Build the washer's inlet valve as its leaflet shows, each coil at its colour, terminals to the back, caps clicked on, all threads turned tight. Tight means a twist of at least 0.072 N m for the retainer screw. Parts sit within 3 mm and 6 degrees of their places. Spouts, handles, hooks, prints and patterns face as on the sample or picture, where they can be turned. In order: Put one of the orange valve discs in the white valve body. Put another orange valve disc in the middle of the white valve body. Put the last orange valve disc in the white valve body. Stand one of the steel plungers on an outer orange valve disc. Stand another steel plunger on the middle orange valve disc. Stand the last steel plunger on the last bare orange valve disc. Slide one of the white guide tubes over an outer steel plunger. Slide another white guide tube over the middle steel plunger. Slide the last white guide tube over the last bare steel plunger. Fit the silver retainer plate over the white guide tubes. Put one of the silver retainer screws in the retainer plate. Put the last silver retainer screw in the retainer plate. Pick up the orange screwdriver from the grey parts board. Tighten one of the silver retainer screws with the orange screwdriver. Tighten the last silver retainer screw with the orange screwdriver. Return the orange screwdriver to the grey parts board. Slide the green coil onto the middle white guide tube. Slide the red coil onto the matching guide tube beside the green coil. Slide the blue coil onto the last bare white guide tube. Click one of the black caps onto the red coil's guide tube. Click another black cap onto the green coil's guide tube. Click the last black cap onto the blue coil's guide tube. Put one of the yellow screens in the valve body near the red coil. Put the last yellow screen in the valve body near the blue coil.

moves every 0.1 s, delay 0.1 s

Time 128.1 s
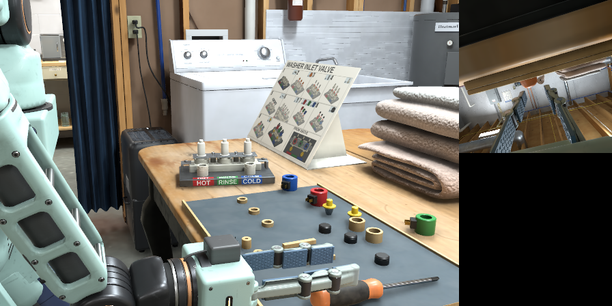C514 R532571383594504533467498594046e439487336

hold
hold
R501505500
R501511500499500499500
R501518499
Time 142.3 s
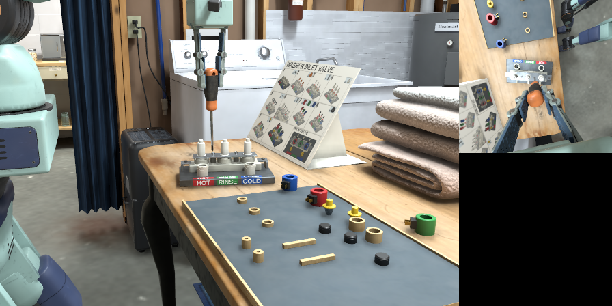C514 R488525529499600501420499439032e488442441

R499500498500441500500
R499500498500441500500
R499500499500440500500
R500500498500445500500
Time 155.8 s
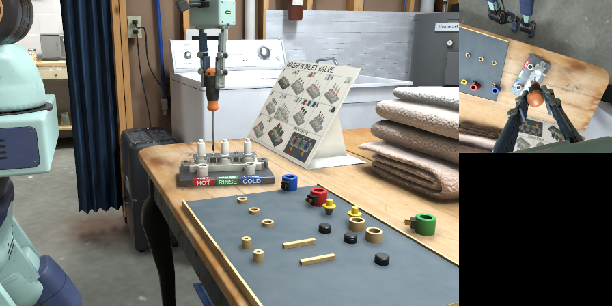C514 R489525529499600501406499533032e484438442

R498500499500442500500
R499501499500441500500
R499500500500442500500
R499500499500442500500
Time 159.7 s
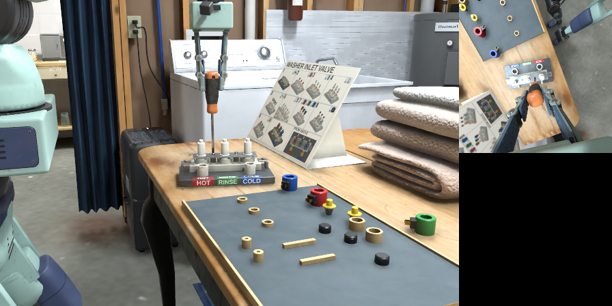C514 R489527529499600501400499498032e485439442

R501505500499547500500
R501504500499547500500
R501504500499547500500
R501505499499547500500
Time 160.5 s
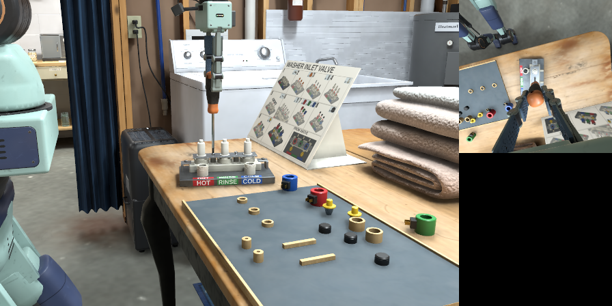C514 R490527528499600502481498598032e474427446

R500505500499547500500
R500504498500547500500
R500504498500548500500
R500504499500547500500
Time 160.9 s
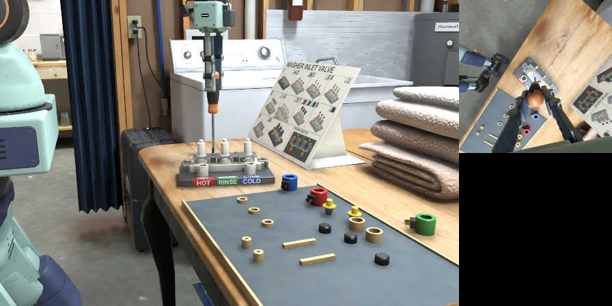C514 R490527528499600501549499587032e468423449

R500505501499541500500
R500505501499533500500
R500505500500521500500
hold
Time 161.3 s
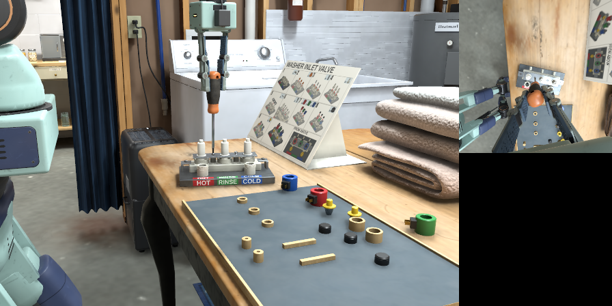C514 R489527528499600500587501549032e464421451

hold
hold
R501500500500499500500
R501495500500496500500e503501494
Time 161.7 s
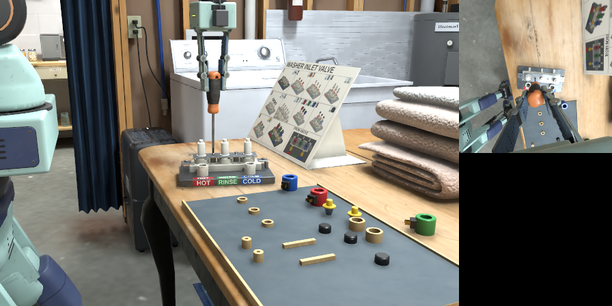C514 R490527528499600501589501546032e464421451

R499494500500488499500e508503491
R498495500500477499500
R500498501500461500500
R502500502500448501500
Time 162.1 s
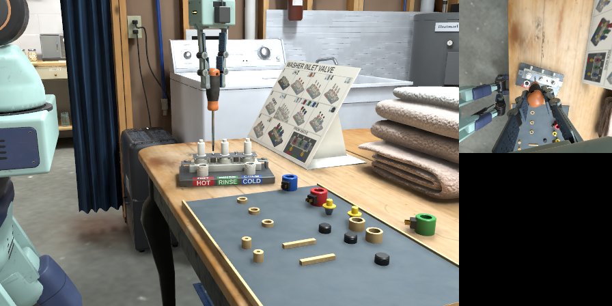C514 R489525528499600501567500574032e468423448

R500501501500443500500
R500500500501443500500
R499500501500442500500
R500500502500442500500
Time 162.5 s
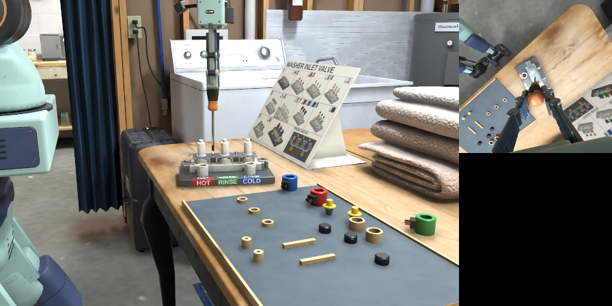C514 R490525528499600501486499599032e475428445

R499501502500442500500
R499500500501441500500e517517492
R499500499501441500500
R499500500500442500500
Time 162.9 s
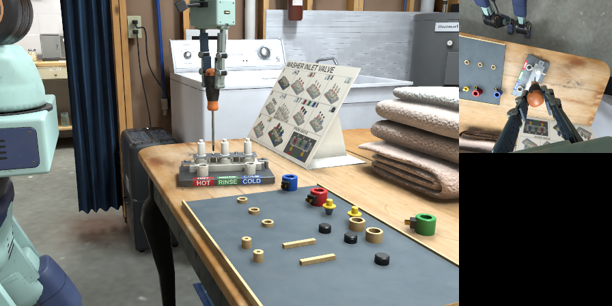C514 R489525529499600501415498553032e482435442

R497500500500441499500
R497501500500442499500
R499501499500442500500
R499500499500441500500
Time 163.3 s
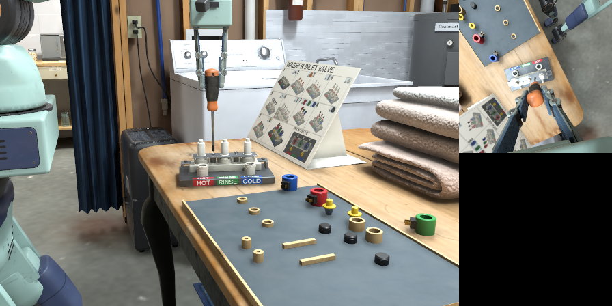C514 R488525529499600501405500468032e487442441

R499500499500442500500
R499500498500441500500
R500501498500442500500
R501500499500440500500
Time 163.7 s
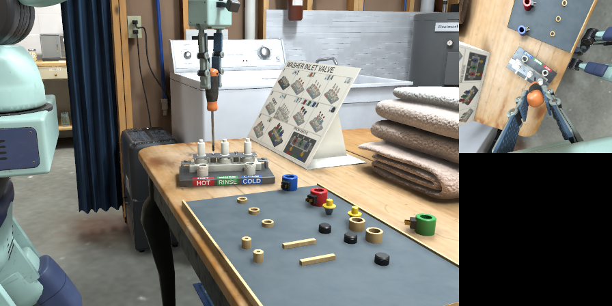C514 R488525528499600501464501407032e492449439

R501500499500441500500
R501500499500444500500
R499500499500456499500e506514501
R499500499500471499500
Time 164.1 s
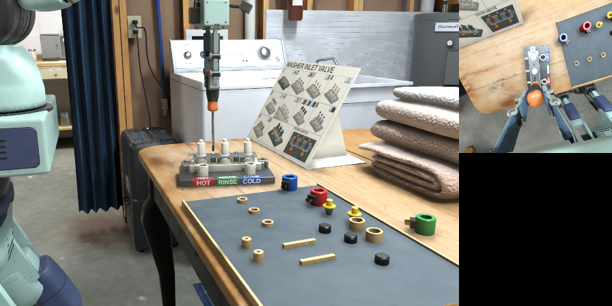C514 R489525527499600501542502409032e495455439

R500500500500483500500
R501500501499492500500
R500500502
R500500501500499500500
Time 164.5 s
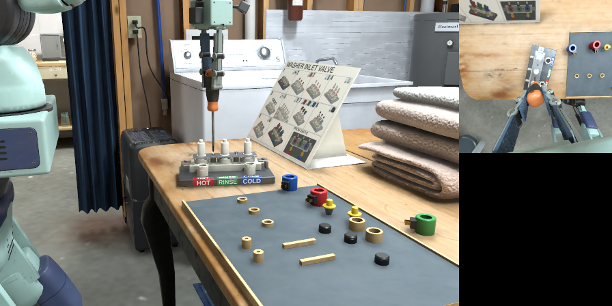C514 R489526528499600500557501418032e495457440

hold
hold
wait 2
R500501500
R500504500
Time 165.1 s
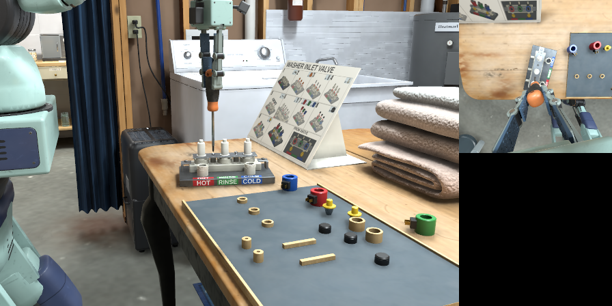C514 R489525528499600501557501418032e495457439

R499506500
R499507500500502500500
R500506500500511500500
R500507500500522500500
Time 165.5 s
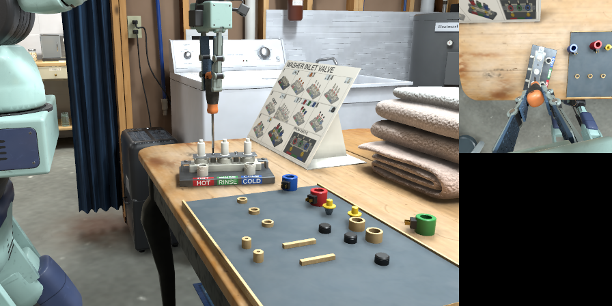C514 R489527528499600501554501416032e495457440

R499506500500534500500
R499505500500543500500
R501505500500547501500
R501505500500547501500
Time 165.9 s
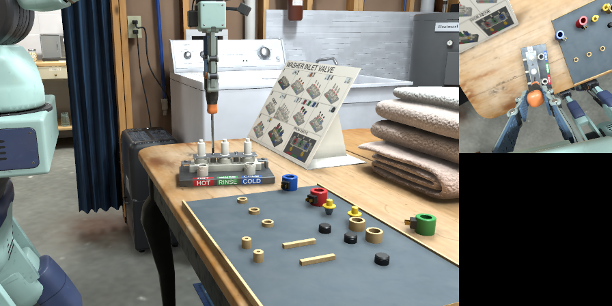C514 R488527528499600501504501400032e493452439

R500505500500548500500
R500504501499547500500
R500505501499547500500
R500505501499548500500
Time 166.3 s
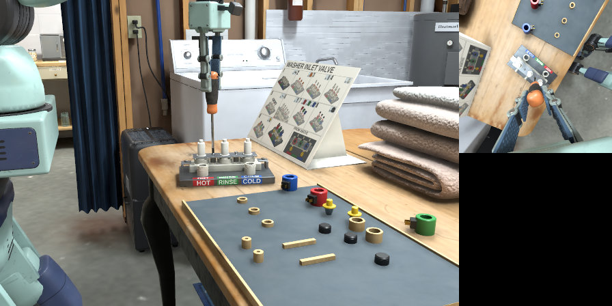C514 R488527528499600501439500421032e489445440

R500505499500548500500
R500505499500548500500
R502505500499547501500
R502505500499547501500
